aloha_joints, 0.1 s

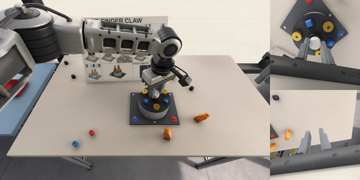R joints 94 80 -91 99 -89 93 18, 399 -437 192, -1 0 -100, 1 -100 0, 22. L joints 89 -1 -100 81 91 -80 -68, 404 -81 114, -1 0 -100, -50 87 0, 29. Torso joints 479. Base. Head 0 52. Camera 115 0 495, 62 0 -78, 0 -100 0
[1.550, -0.020, -1.745, 1.412, 1.584, -1.398, -1.185, 0.26, 1.641, 1.395, -1.591, 1.725, -1.546, 1.623, 0.321, 0.20, 0.479, 0.000, 0.000, 0.000, -0.001, 0.902]

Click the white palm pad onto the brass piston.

[1.536, -0.022, -1.753, 1.407, 1.573, -1.388, -1.185, 0.00, 1.641, 1.395, -1.591, 1.725, -1.546, 1.623, 0.321, 0.20, 0.479, 0.000, 0.000, 0.000, -0.001, 0.901]
